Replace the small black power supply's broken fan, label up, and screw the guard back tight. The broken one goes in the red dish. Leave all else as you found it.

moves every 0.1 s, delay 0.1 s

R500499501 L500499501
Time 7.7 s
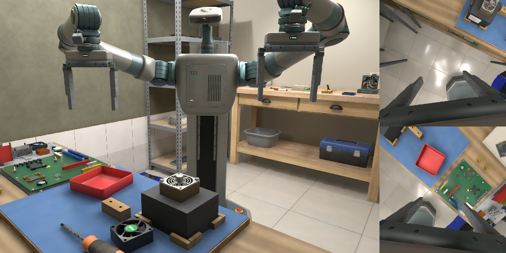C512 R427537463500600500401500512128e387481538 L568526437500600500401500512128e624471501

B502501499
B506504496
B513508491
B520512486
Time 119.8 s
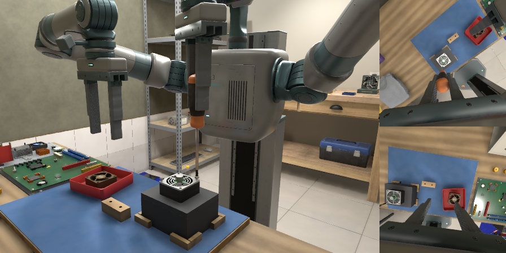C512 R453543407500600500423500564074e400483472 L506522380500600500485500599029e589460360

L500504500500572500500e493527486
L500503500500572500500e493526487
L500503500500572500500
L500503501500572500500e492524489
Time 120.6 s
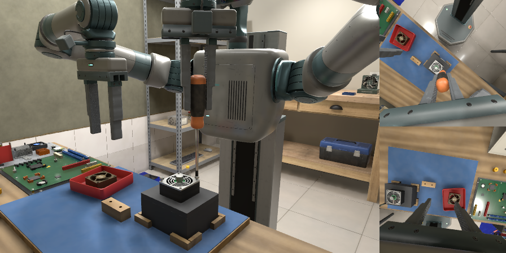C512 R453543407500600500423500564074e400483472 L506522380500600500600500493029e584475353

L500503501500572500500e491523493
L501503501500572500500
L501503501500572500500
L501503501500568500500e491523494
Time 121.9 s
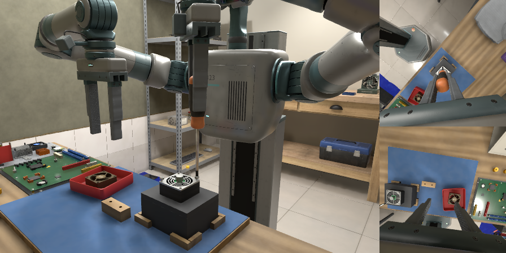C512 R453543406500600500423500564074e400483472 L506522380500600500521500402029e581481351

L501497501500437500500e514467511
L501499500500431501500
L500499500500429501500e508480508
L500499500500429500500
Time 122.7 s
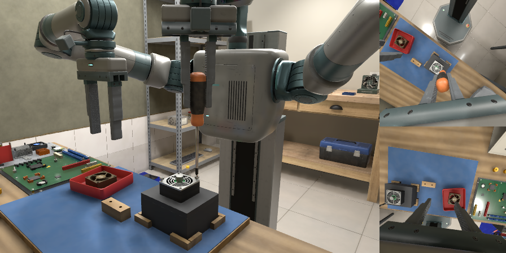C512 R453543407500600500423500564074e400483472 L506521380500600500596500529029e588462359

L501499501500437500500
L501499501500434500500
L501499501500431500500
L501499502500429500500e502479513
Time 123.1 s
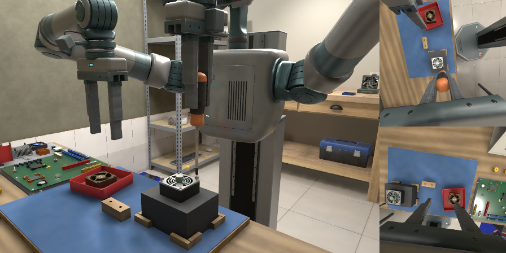C512 R453543406500600500423500564074e400483472 L506521380500600500544500590029e589456362

L501498502500429500500
L501498501499429500500e501475518
L500499501500429500500
L500501501500428500500e499476520
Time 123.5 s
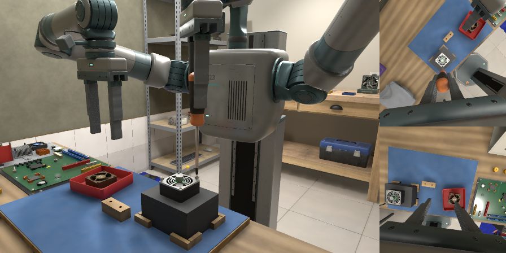C512 R453543407500600500423500564074e400483472 L506521380500600500458500591029e590448369

L500503501500428501500
L501503501499429500500e497474523
L501503502500429500500
L500502501499429500500e492473527
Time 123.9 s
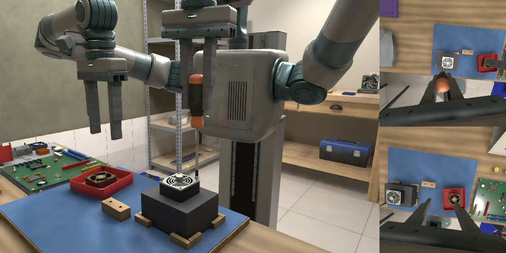C512 R453543407500600500423500564074e400483472 L506522380500600500403500524029e590438377

L500503501499455500500
L501502500500503500500
L501502500500542500500e501517482
L502502499500559500500e502520479
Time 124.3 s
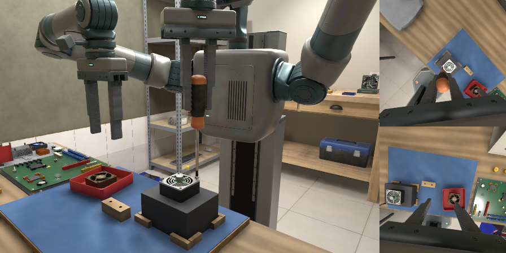C512 R453543407500600500423500564074e400483472 L506522381500600499401500488029e589436379

L501502500500563500500
L501502500500566500500e501525477
L501502500500570500500
L501502500500572500500e500528477
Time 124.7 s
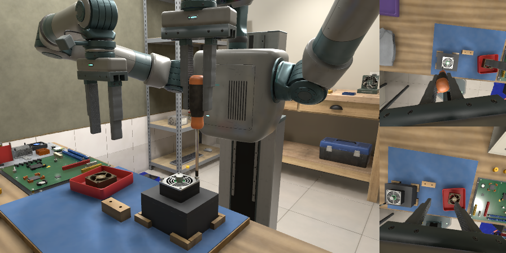C512 R453543407500600500423500564074e400483472 L506522381500600500421500561029e590444372

L501502500500573500500
L501502500500573500500e498528479
L501502500500573500500
L501502500500573500500e496528482
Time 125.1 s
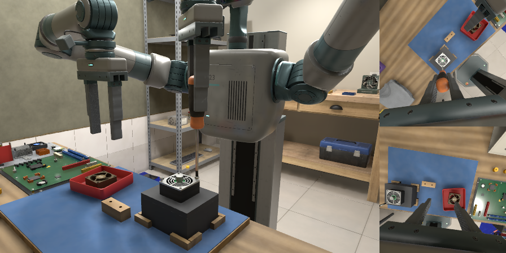C512 R453543407500600500423500564074e400483472 L506522380500600500498500600029e589453365

L500502500500573500500
L500502500501573500500e495527484
L500502500501573500500
L500502500501573500500e495526486
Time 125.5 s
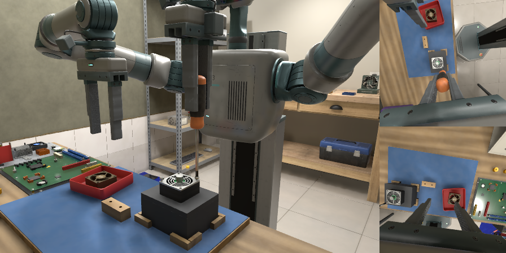C512 R453543407500600500423500564074e400483472 L506522380501600499577500564029e588462359

L501502500500573500500
L501502500501573500500e494525488
L501502501501573500500
L501502501501573500500e493525489
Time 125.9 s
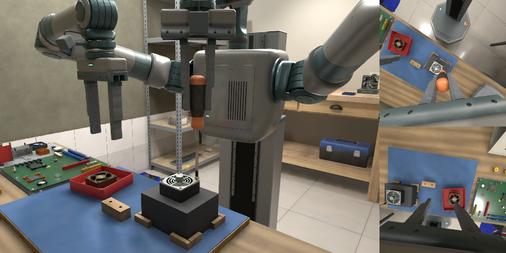C512 R453543407500600500423500564074e400483472 L506523380500600499598500480029e586469356

L501502501500573500500
L501502501500573500500e492524491
L501502501500568500500
L501502500501546500500
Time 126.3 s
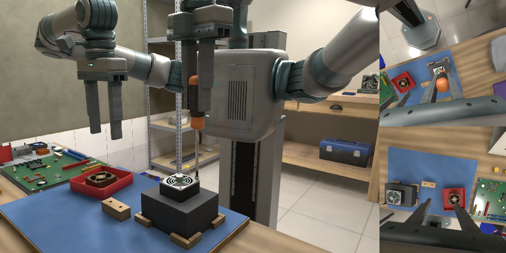C512 R453543407500600500423500564074e400483472 L506523380500600499546499411029e583477353

L501502500501523500500
hold
hold
hold
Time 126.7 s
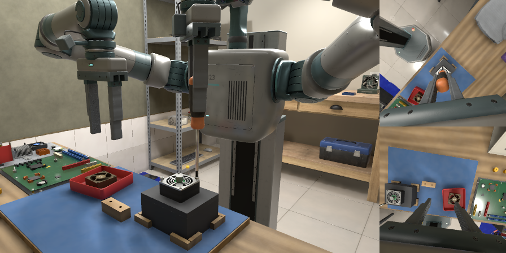C512 R453543407500600500423500564074e400483472 L506523380500600500518500402029e582479352

L501498501e501495502
L501494501500497500500e503487505
L501493501500477500500e507478508
L501494501500454500500e508476509
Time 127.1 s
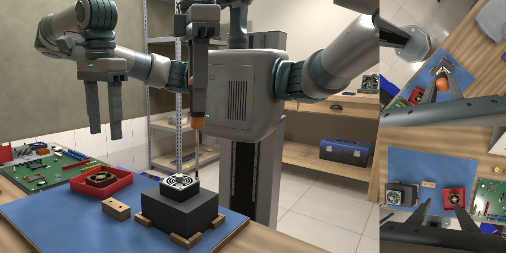C512 R453543406500600500423500564074e400483472 L506522380500600500521500402029e584475354

L501497500500437500500e508477509
L500499500500431501500
L500499500500429501500e506481509
L501499500500429500500
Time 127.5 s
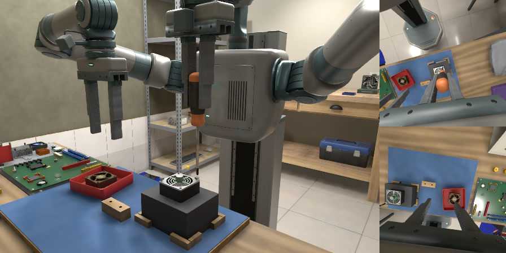C512 R453543407500600500423500564074e400483472 L506521380500600500583500444029e587466357

L502498501500432500500e504480510
L501498501500436500500
L501499501499437500500
L501499501500434500500
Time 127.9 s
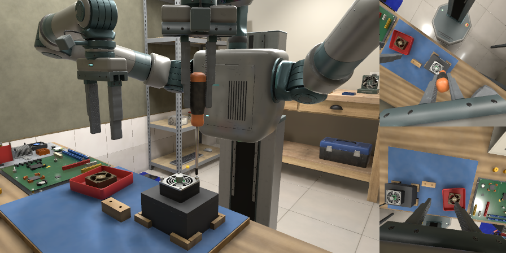C512 R453543407500600500423500564074e400483472 L506521380500600500597500525029e589460360

L501499501500431500500
L501499501500429500500e502480513
L501499501500429500500
L501498501500429500500e501475518
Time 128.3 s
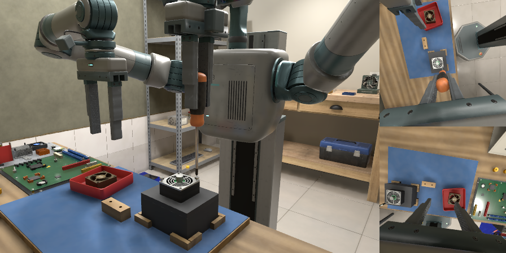C512 R453543406500600500423500564074e400483472 L506521380500600500544500590029e590452365

L501498502500429500500
L501498501500428500500e499474521
L500500501499428500500
L500501501500428500500e497474523
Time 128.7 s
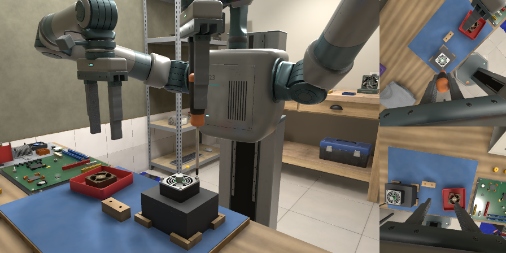C512 R453543407500600500423500564074e400483472 L506521380500600500458500591029e590443372

L500503502500429500500
L501503501500429501500e494474526
L501503501499429500500
L501502501499428500500e489473531
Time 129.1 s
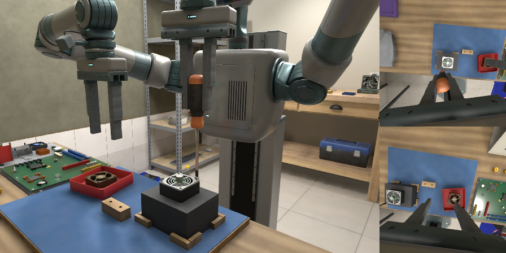C512 R453543407500600500423500564074e400483472 L506522380500600500403500524029e589433382

L500503501499455500500e493493509
L500503501500501500500e501517481
L501502500500542500500e505532465
L502502499501564500500
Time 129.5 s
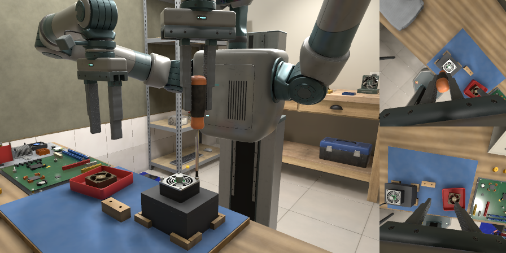C512 R453543407500600500423500564074e400483472 L506523381501600499401500486029e588434381

L502502499501571500500e505534467
L502502500500573500500
L501502500500573500500e500530475
L501502500500573500500
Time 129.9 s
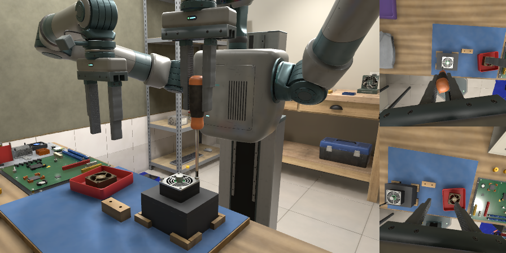C512 R453543407500600500423500564074e400483472 L506523381500600500425500566029e590445371

L501502499500573500500e498529478
L501502499500573500500
L501502500500573500500e496527481
L500502500500573500500
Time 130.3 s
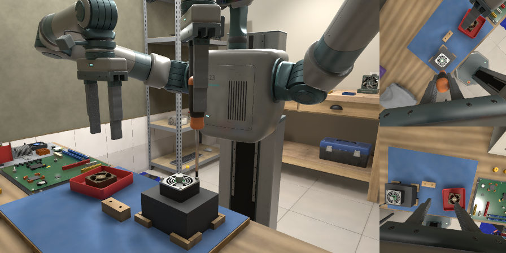C512 R453543407500600500423500564074e400483472 L506523380500600500505500600029e589454364

L500502500500571500500e495526484
L500502500501567500500e497520488
L501502500501564500500e498517491
L501502500500566500500
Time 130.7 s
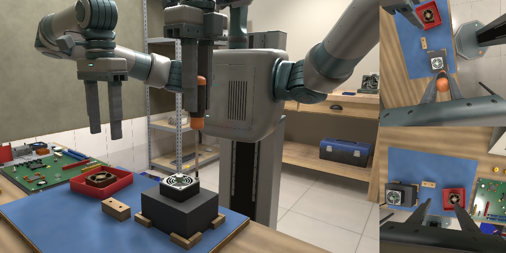C512 R453543407500600500423500564074e400483472 L506523380501600500572500569029e588460360

L500502501500570500500e495523488
L500502500500572500500
L500502500501573500500e493524488
L501502500501573500500
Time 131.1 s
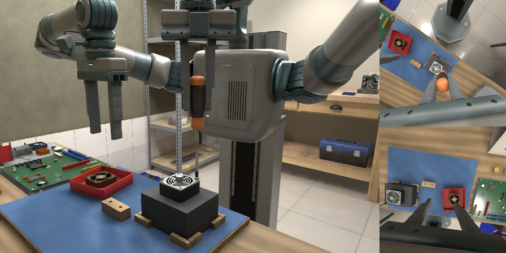C512 R453543407500600500423500564074e400483472 L506523380500600499598499482029e586468356

L501502501501573500500e493525490
L501502501500573500500
L501502501500569500500e492523492
L501502501500548500500
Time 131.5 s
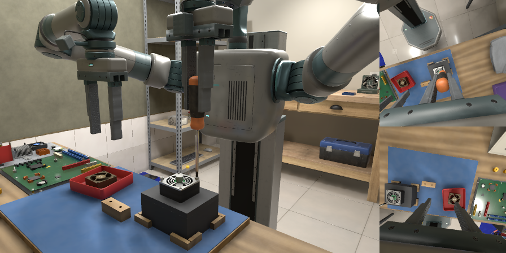C512 R453543407500600500423500564074e400483472 L506523380500600499547499412029e583476353

L501502500501524500500
hold
hold
hold
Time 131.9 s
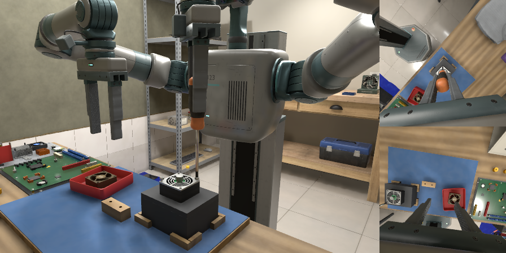C512 R453543407500600500423500564074e400483472 L506523380500600500519500402029e583477353

L501498501500501500500
L501494501500497500500
L501493501500476500500
L501494500500452500500e505485505
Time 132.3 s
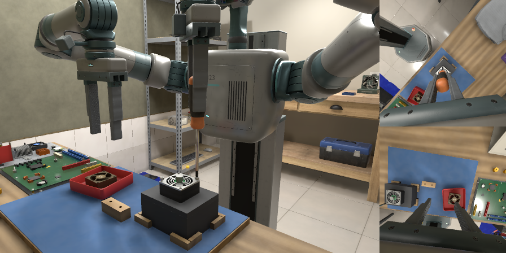C512 R453543406500600500423500564074e400483472 L506522380500600500527500404029e583476353

L501497500500436500500e507481507
L501498500500430501500
L501499501499429501500e507481508
L501499501500429500500e506479509
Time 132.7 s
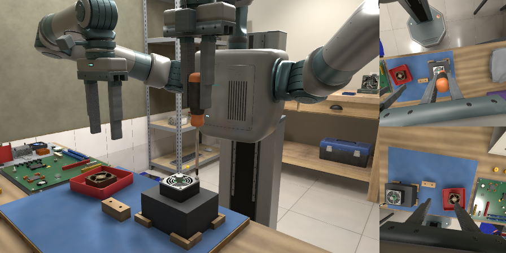C512 R453543407500600500423500564074e400483472 L506521380500600500590500456029e586469356

L501499501500429500500
L501499501500428500500e505479511
L501499501500428500500
L501498501500428500500e504477513
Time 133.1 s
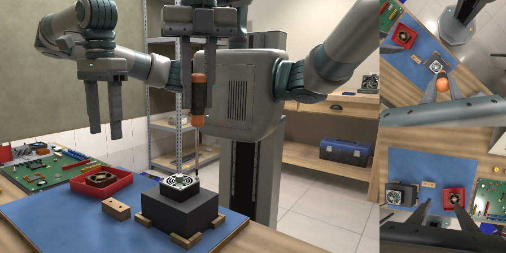C512 R453543407500600500423500564074e400483472 L506522380500600500591500542029e588461360

L501498501500429500500
L501499501499429500500e503476515
L501499501500429500500
L501499501500428500500e502476518
